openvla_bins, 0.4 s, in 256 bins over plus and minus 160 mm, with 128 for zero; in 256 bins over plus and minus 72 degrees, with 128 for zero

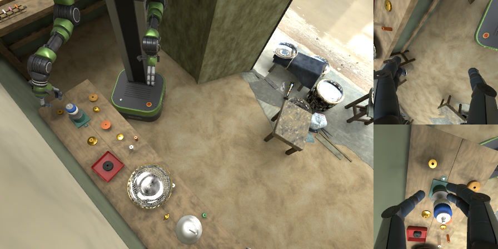R -721 -128 1138, -8 40 91, 42 -82 39, 41, tips 0 -30 146, 12 29 147, -12 29 147. L -210 -290 1276, -10 75 65, 0 -65 76, 126, tips 0 75 145, 12 -74 147, -12 -74 147. Base. Camera 1226, 9 -40 -91

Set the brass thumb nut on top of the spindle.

100 145 184 127 132 139 85 128 128 128 128 128 128 128 128 128 128 128 128 128 128 128 255 128 128 128 128 128 128 128 128 128 128 128 128
